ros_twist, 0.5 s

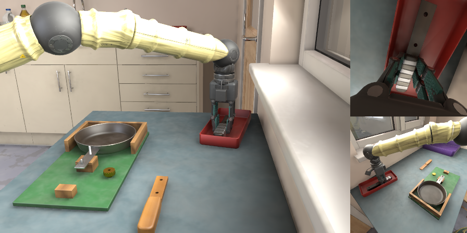R 1000 -48 30, 0 1 -100, 88 -47 -1, 31. Camera 717 -999 409, 13 93 -33, 99 -14 -3

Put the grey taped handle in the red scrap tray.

twist: {linear: {x: 0.001, y: -0.001, z: -0.005}, angular: {x: 0.00, y: 0.00, z: 0.00}}
gripper: {position: 0.043}
